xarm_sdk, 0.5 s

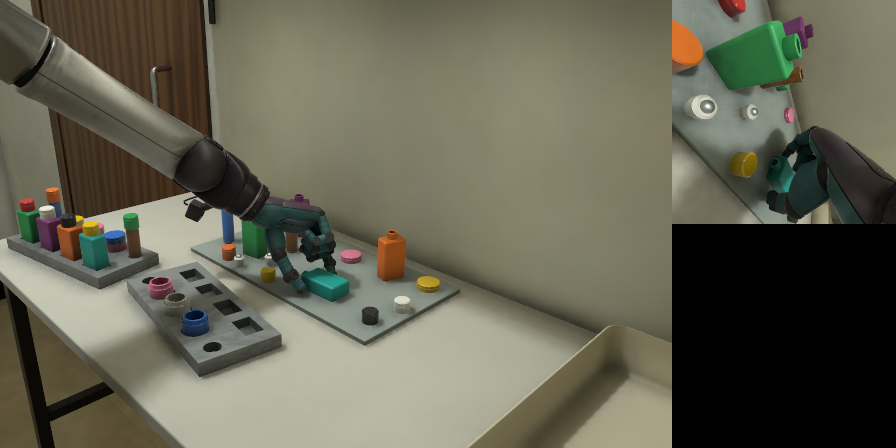R 622 -15 26, -2 -60 -80, 100 -2 0, 32, tips 15 14 124, 15 79 125, 6 44 74, -10 40 66, -21 39 60. Base. Camera 32 -572 430, 70 61 -37, 66 -75 1
arm.set_servo_cartesian([621.7, -15.2, 25.6, -179.9, 37.0, 88.7])
arm.set_gripper_position(288)
arm.move_thumb(15.0, 14.0, 124.2)
arm.move_index(15.2, 78.9, 125.4)
arm.move_middle(5.9, 44.1, 74.4)
arm.move_ring(-10.0, 40.5, 66.3)
arm.move_little(-21.4, 39.1, 59.7)
base.move(0.0, 0.0, 0.0)

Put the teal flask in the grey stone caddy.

arm.set_servo_cartesian([621.7, -16.6, 24.5, -179.9, 36.9, 88.7])
arm.set_gripper_position(148)
arm.move_thumb(15.0, 27.0, 124.2)
arm.move_index(15.2, 66.9, 125.4)
arm.move_middle(5.9, 44.1, 74.6)
arm.move_ring(-10.0, 40.5, 66.5)
arm.move_little(-21.0, 38.5, 59.3)
base.move(-0.1, 0.2, 0.0)
